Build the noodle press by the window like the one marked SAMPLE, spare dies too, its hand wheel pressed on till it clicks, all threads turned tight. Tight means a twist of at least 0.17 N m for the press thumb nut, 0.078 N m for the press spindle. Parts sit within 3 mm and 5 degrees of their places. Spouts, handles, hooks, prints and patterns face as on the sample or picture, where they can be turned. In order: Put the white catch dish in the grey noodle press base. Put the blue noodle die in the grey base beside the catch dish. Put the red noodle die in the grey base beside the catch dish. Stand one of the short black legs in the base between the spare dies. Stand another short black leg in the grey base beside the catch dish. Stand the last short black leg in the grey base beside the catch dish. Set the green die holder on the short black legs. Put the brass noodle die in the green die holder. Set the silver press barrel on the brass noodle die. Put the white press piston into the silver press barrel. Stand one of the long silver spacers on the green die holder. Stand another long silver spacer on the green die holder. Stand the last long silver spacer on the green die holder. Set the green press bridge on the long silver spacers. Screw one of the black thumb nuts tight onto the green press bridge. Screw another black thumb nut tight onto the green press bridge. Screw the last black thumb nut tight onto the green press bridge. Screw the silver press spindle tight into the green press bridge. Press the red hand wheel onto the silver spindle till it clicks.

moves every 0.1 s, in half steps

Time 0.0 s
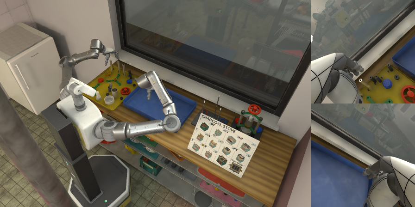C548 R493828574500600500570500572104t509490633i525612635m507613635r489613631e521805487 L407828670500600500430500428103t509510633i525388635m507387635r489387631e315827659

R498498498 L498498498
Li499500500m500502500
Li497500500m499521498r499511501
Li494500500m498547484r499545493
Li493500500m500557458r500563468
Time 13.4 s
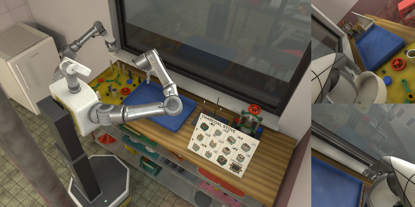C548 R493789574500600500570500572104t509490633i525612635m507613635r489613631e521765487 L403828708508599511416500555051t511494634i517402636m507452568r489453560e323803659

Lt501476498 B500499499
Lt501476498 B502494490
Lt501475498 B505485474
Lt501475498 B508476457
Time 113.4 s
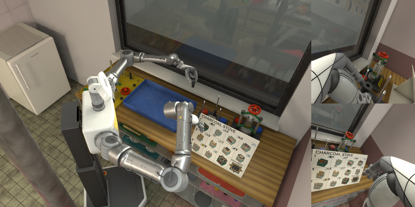C548 R546789463500600499598500520104t509490633i525612635m506613635r489613631e520766374 L568824600522560423403503475006t516465634i517433635m507451567r489453560e444795633

Lt503477492 B520445512
Lt503478492 B522441513
Lt503478492 B522441514
L496498504t503478492 B521444514
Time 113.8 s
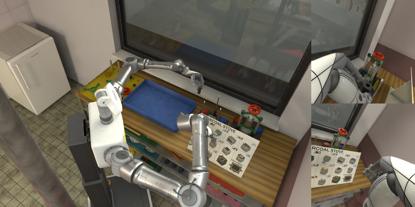C548 R561789445500600500597500523104t509490633i525612635m506613635r489613631e538765357 L578823583525560424404503471006t516464634i517433635m507451567r489453560e451795613

Lt503478492 B518450512
Lt503478492 B515458510
Lt503478492 B511468507
Lt503478492 B507481504
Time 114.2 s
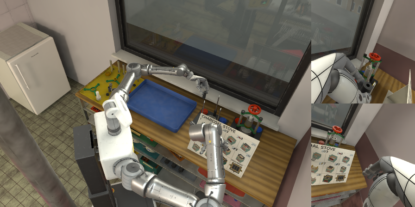C548 R572789433499600500596500527104t509490633i525612635m506613635r489613631e552765344 L585823571527561425405503468006t516464634i517433635m507451567r489453560e457795597

Lt503478492
L493500507498500500500t503478492
Lt503478492
Lt503478492
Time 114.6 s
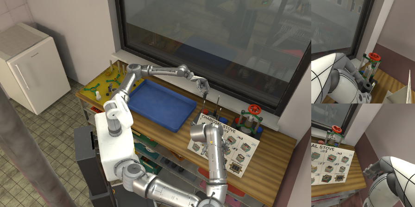C548 R572789433500600500596500527104t509490633i525612635m506613635r489613631e553765343 L585824572527560425405503468006t516464634i517433635m507451567r489453560e458795596

Lt503478492
Lt503478492
Lt503478492
Lt503478492
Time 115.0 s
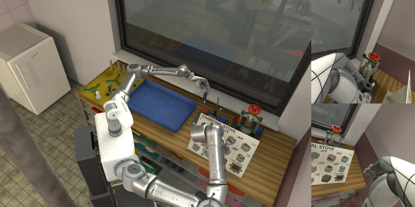C548 R573789432500600500596500527104t509490633i525612635m506613635r489613631e553765343 L585823571527560425405503468006t516464634i517433635m507451567r489453560e458795596

Lt502478492
Lt502478492
Lt502478492
L502504500t502478492
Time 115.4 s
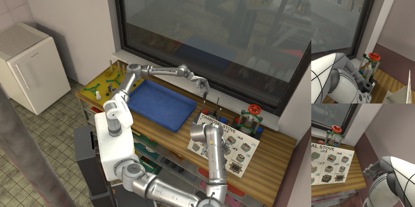C548 R573789433500600500596500527104t509490633i525612635m506613635r489613631e553765343 L585824571527560425405503468006t516464634i517433635m507451567r489453560e458795596

L505514507t502478492
L503520506t502478492
L500520502500498500500t502478492
L498512500t502478492
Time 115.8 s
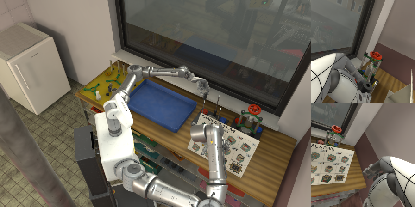C548 R573789433500600500596500527104t509490633i525612635m506613635r489613631e553765343 L586828573527560425405503468006t516464634i517433635m507451567r489453560e459798595

Lt502478492
Lt502478492
Lt502478492
L498498498t502478492
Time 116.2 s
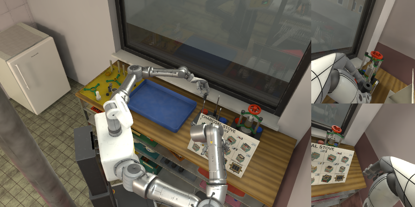C548 R573789433500600500596500527104t509490633i525612635m506613635r489613631e553765343 L586828573528560425406503467006t516464634i517433635m507451567r489453560e459798595

L500502498498500498500t502478492
L500508496496500496500t502478492
L500510496t502478492
L498512498t502478492
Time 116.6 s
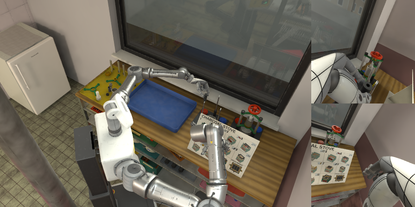C548 R573789433500600500596500527104t509490633i525612635m506613635r489613631e553765343 L586830572529558424406504467006t516464634i517433635m507451567r489453560e459800595

L498512498498500500500t502478492
L498512496t502478492
L498510498t502478492
L498510498t502478492
